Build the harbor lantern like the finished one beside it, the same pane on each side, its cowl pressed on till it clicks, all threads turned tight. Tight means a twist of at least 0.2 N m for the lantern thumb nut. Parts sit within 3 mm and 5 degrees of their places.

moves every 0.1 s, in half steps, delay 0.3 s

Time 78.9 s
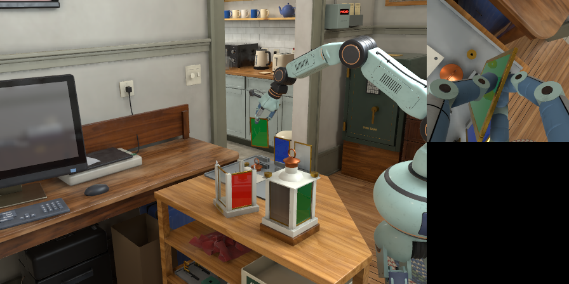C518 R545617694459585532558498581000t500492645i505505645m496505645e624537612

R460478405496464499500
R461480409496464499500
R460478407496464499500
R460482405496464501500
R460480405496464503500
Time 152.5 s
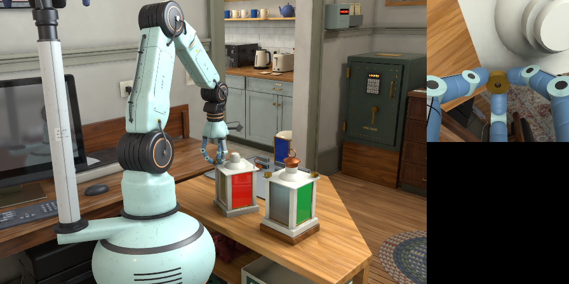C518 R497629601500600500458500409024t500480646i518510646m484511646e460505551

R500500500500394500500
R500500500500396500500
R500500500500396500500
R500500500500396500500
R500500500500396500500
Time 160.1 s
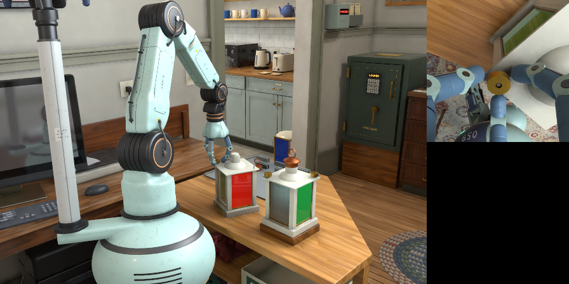C518 R497629601500600500568500427033t500476646i521512647m479512647e460505551

R502500500498396500500
R500500500500394500500
R500500500500394500500
R500500500500396500500
R500500500498398500500
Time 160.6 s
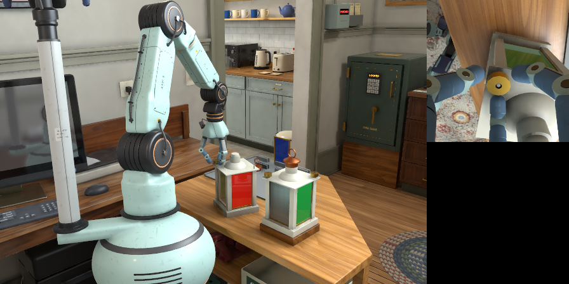C518 R497629601500600500597500525033t500476646i522512647m479512646e460505551

R500500500498396500500
R500500500500396500500
R500500500500396500500
R500500500500394500500
R500500500498396500500
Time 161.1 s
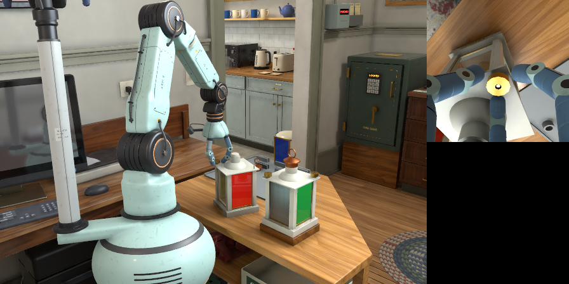C518 R497629601500600500535500594033t500476646i522512647m479512646e460505551

R500500500498396500500
R500500500500398500500
R500500500500398500500
R500500500500396500500
R500500500500396500500
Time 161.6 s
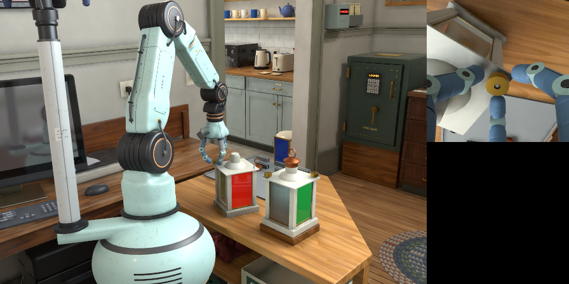C518 R497629601500600500442500581033t500476646i522512647m479512646e460505551

R500500500500394500500
R500500500500396500500
R500500500500396500500t500504500i495498500m504498500
R500500500500396500500
R500500500500402500500t500504500i495497500m504498500
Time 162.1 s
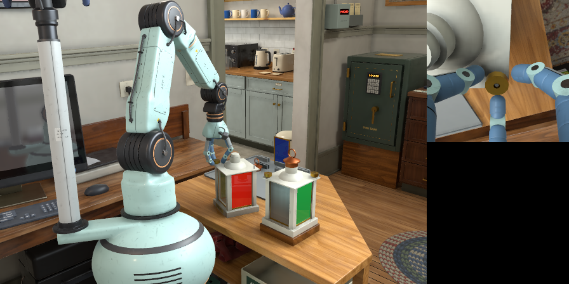C518 R497629601500600500400500498033t500476646i522512647m479512646e460505551

R500500500500438500500t500504500i495497500m504498500
Rt500504500i495497500m504498500
Rt500499500i499499499m504498500
R500500500500500500500m502499500
Rt500506498i492495496m506496497
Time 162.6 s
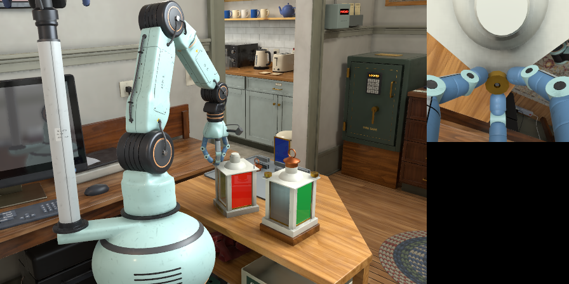C518 R497629601500600500423500437022t500480647i516510648m484509647e460505551

Rt500512495i486492493m511493493
R500500502500508500500t500509497i489493495m509495495
R500500502500546500500t500509496i488493494m510494494
R500500500500586500500t500510496i486492493m512493494
R500500500500606500500i485493493
R500500500500610500500t500511495i483492491m513491492
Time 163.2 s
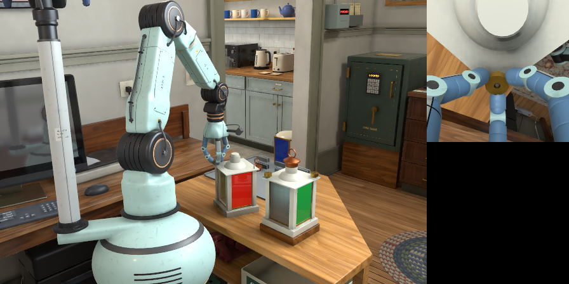C518 R497629601500600500419500442019t500482646i515508647m486509646e460505551

R500500500500610500500t500512494i482492490m515490491
R500498500500608500500t500514494i480491489m517489490
R500498500500610500500
R500500500500610500500
R500500500500610500500
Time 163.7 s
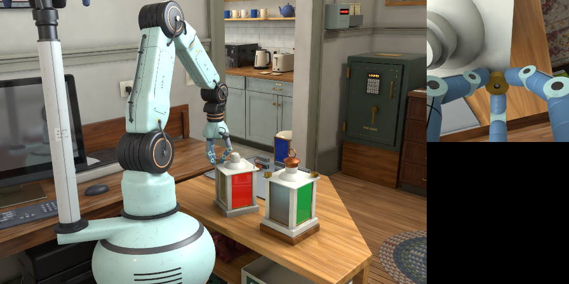C518 R497629601500600500406500535019t500482646i515508646m486509646e460505551

R500498500500610500500
R500498500500608500500
R500500500500610500500
R500500500500610500500
R500498500500610500500
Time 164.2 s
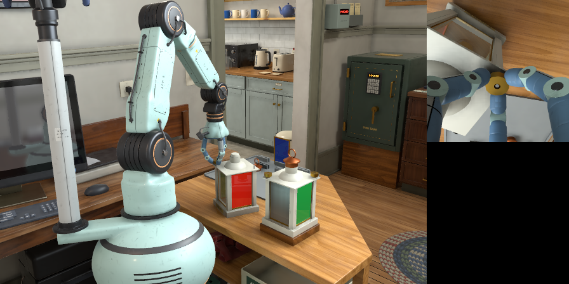C518 R497629601500600500470500596018t500483646i514508646m485509646e460505551

R500498498500608500500
R500498498502608500500t500511495i482494491m514490492
R500498498502610500500t500509496i483496492m512489493
R500500498500610500500t500510495i481495491m512486492
R500500500500610500500t500512494i479494489m512484490
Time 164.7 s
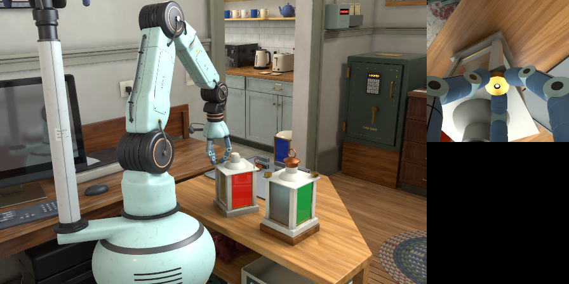C518 R497629601500600500573500568018t500483646i515507647m487511646e460505551

R498498500500608500500i478493489m512483490
R498498498500596500500t500513494
R498500498500580500500i480492489m512483490
R498500498500574500500
R498498498500572500500
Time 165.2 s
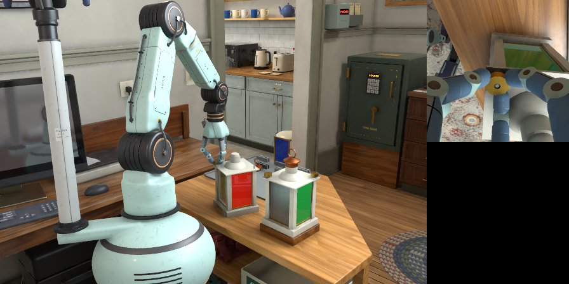C518 R497629601500600500597500475018t500483646i513509646m488512646e460506551

R498498500500572500500
R498500500500568500500i479495488m510481490
R498498500500542500500t500514493i478496489m508479491
R496498499500516500500
Ri480499491m507476491
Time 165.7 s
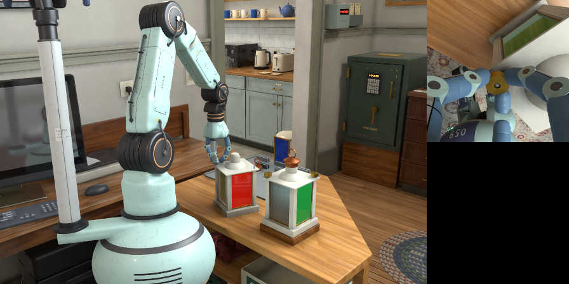C518 R497629601500600500565500424018t500482646i515507647m489513646e460505551

hold
R494498499500506500500
R494498499500530500500i480501491m507476490
R494498499500552500500
R494498499500540500500
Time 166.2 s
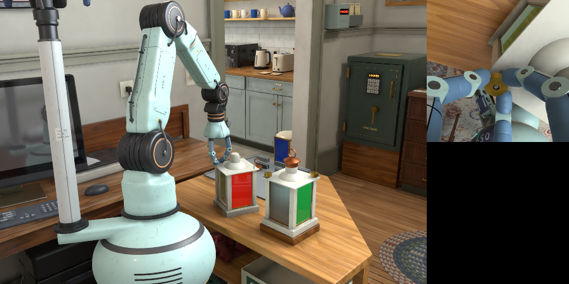C518 R498629601500600500550500413017t500483646i513506646m489514646e461505551

R494498499500516500500
hold
hold
Rt500507497i491499496m504487496
Rt500501500i500499500m501500500
